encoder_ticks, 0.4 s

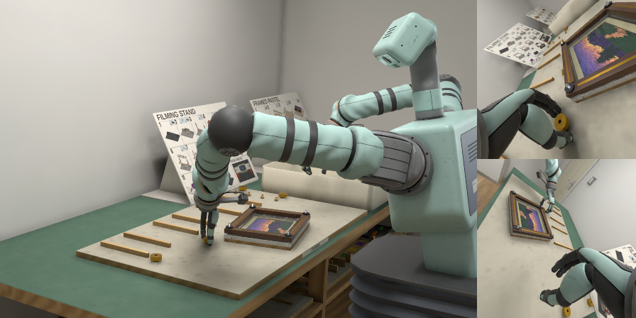R joints 89 103 -82 122 124 -46 -7, 458 -289 131, 0 0 -100, 64 77 0, 35, tips 12 16 105, 17 63 105, 3 63 105. L joints 103 67 -109 106 92 -25 20, 542 156 29, 0 0 -100, -64 76 0, 38, tips 13 -14 104, 18 -65 105, 3 -64 105. Torso joints 175. Base. Camera -305 1499 560, 49 -85 -20, -86 -50 4
3056,3222,1119,3437,3455,1520,1967,35,12,16,105,17,63,105,3,63,105,3221,2813,811,3254,3095,1759,2281,38,13,-14,104,18,-65,105,3,-64,105,175,0,0,2048

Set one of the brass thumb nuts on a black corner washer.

3056,3222,1119,3437,3455,1520,1967,34,12,16,104,17,62,105,3,63,105,3221,2813,812,3253,3095,1759,2281,14,13,-27,104,18,-52,105,3,-51,105,175,0,0,2048
